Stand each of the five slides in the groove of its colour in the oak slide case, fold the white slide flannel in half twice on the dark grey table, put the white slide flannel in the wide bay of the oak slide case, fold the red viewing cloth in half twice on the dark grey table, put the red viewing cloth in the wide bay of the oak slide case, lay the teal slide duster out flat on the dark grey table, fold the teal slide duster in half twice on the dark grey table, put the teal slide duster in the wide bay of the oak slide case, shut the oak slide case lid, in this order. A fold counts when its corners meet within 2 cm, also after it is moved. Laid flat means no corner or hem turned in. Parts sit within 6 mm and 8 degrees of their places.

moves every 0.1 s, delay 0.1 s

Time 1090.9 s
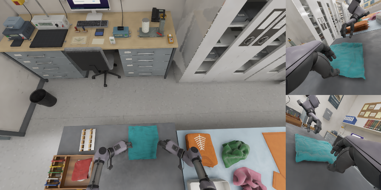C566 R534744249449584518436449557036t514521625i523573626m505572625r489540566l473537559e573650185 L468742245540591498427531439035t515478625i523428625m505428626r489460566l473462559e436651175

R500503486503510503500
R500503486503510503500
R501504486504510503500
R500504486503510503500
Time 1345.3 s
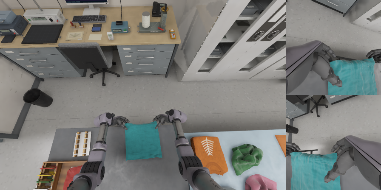C566 R524729287425544451498573568063t509491623i524580626m505557625r489540566l473538560e554651222 L466729285582542460505427432058t510506624i523423626m505443626r489460566l473462560e441651217

Lt503481502i500504500
Lt503482500i500505500
Li500505500
Lt502489499i500504500
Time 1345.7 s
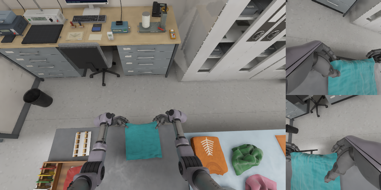C566 R524729287425544451498573568063t509491623i524580626m505557625r489540566l473538560e554651222 L466729285582542460505427432031t513482626i523428626m505443626r489460566l473462560e441651217

Lt502490499i500505500
Lt502491499i500505500
Lt501495499i499506500
Li499506499
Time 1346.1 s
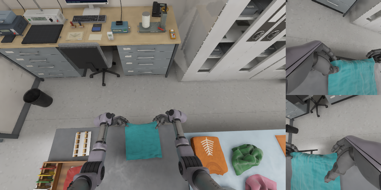C566 R524729287425544451498573568063t509491623i524580626m505557625r489540566l473538560e554651222 L466729285582542460505427432016t515470625i522434627m505443626r489460566l473462560e441651217

Li500505499
hold
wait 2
R500499501
R499499502
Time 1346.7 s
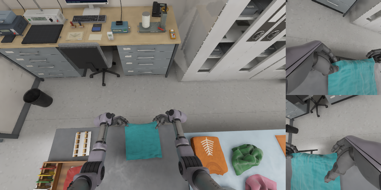C566 R524729287425544451498573568063t509491623i524580626m505557625r489540566l473538560e554651222 L466729285582542460505427432012t516469625i522440626m505443626r489460566l473462560e441651217

R499498503
hold
R501499501
R501500501
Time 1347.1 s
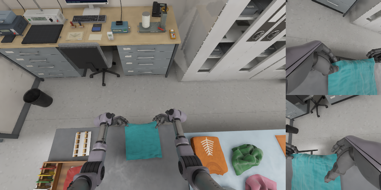C566 R523728288425544451498573568063t509491623i524580626m505557625r489540566l473538560e554651223 L466729285582542460505427432012t516469625i522440626m505443626r489460566l473462560e441651217

hold
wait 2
Rt501504500i499493500
Rt502510502i500496501
Rt503520503i500496501
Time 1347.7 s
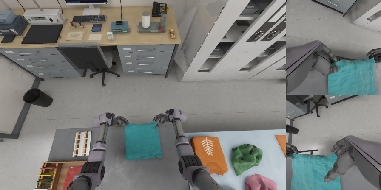C566 R524728288425544451498573568061t509492624i523579626m505557625r489540566l473538560e554651223 L466729285582542460505427432012t516469625i522440626m505443626r489460566l473462560e441651217

Rt503519503i500496501
Rt503519501
Rt502516500i500495500
Rt502512499i499494500
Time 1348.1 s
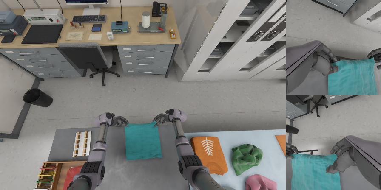C566 R524728288425544451498573568036t513514627i523573627m505557625r489540566l473538560e554651223 L466729285582542460505427432012t516469625i522440626m505443626r489460566l473462560e441651217

Rt502509499i499494500
Rt501507498i499494499
Rt501505499i499493499
Ri499494499
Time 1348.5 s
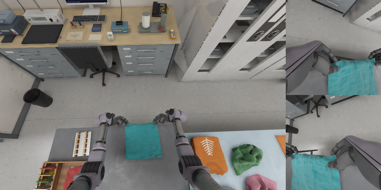C566 R524728288425544451498573568018t515528625i522566627m505557625r489540566l473538560e554651223 L466729285582542460505427432012t516469625i522440626m505443626r489460566l473462560e441651217

hold
hold
hold
L500499500501500500500
R500499500501500500500 L500498500
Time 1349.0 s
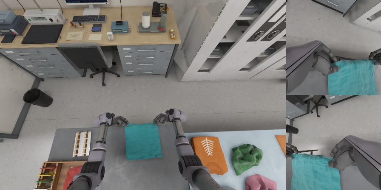C566 R524728288425544451498573568013t515531625i522560626m505557625r489540566l473538560e554651223 L466729285582542460505427432012t516469625i522440626m505443626r489460566l473462560e441651217

R500499499502500500500 L500498500502500500500
R500499499502500500500
L500499499502500500500
R499499500501500500500 L500498500
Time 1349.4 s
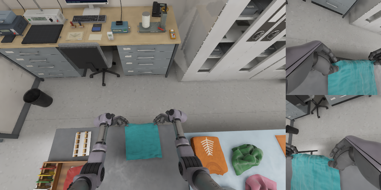C566 R524728288425545451498572570013t515531625i522560626m505557625r489540566l473538560e554651222 L466729285581543461505428430012t516469625i522440626m505443626r489460566l473462560e441651215

hold
R500500500
hold
hold
hold
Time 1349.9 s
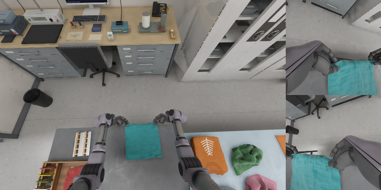C566 R523728288425545452497571570013t515531625i522560626m505557625r489540566l473538560e554651221 L467728285581544462505429429012t516469625i522440626m505443626r489460566l473462560e441652214

Rt500504500i500497500m500498500 Lt499497500i500503500m500503500
Rt500507500i499494500m500495500 Lt499494500i499506500m500506500
Rt500507500i499494500m500495500 Lt500494500i499506500m500506500
Rt500507500i499493500m500495500 Lt500493499i499507499m500506499
Rt500507499i499493499m500495500 Lt500494499i499507499m500505499
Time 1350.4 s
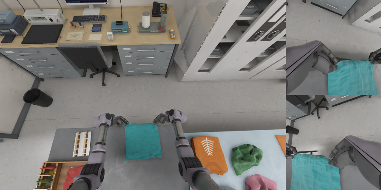C566 R523728288425545452497571570002t515537625i521555626m505553626r489540566l473538560e554651222 L466728285581544462505429429002t515464625i521445626m505448626r489460566l473462560e441652215

Rt500508499i499494498m500495499 Lt500495499
Rm500495499 Lt500494500i500504499
Rt501511496i499494498m500495497l500500499
Rt502519493i499489496m500491495r500500497l500500497 Lt500492499
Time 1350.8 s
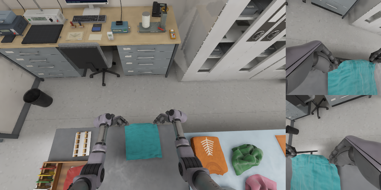C566 R523728288425545452498571570000t515539626i521552626m505551627r489540566l473538560e554651222 L466728285581544462505429429000t515461625i521451625m505450626r489460566l473462560e441652215

Rt503525489i499486494m500488493 Lm500505498
Rt503525490r500500497l500500498 Lt501485495i500506498m500509496r500499498l500500498
Rr500500497l500500498 Lt503478491i499510496m500513493r500500497
Rl500500498 Lt503475489i499511495m500514492r500500497l500500497
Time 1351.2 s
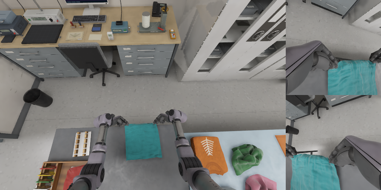C566 R523728288425545452497571570000t515540625i521551626m505549625r489540563l473538557e554651222 L466728285581544462505429429000t514460626i521451625m505450627r489460565l473462559e441652215

Rr500500497l500500498 Lt503477490r500500497
Rr500501497l500501498 Lr500500497l500500498
Rl500501498 Lr500500497l500500498
Rr500501498l500501498 Lr500499497l500500498
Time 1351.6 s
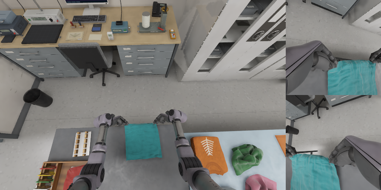C566 R523728288425545452498571570000t515540625i521551626m505549625r488541559l473538554e554651222 L466728285581544462505429429000t514458625i521451625m505451627r489460561l473462556e441652215

Rr500501498l500501498 Lr500499497l500499498
Ll500499498
R501495499503500500500r500501499l500501499 L501495499503500501500r500499498l500499498
R501488497506500500500r500501499 L501488497506500502500l500499498
